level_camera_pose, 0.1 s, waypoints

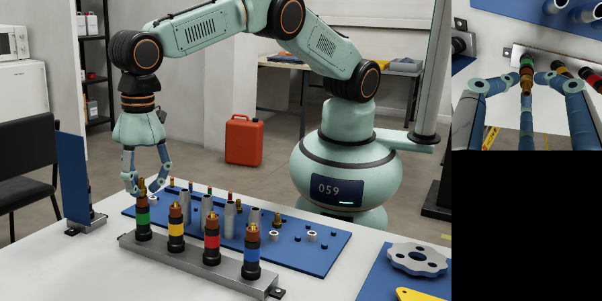R -154 338 785, 0 100 0, 68 0 -74, 24, tips 0 -20 146, 17 11 146, -18 9 146. Base. Camera 469, 1 32 95, 100 -2 0
R462584446500600500568500426024t500500500i500500500m500500500 B500500500

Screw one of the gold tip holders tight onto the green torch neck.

R462585446500600500599500490023t500502500i498499500m501500500
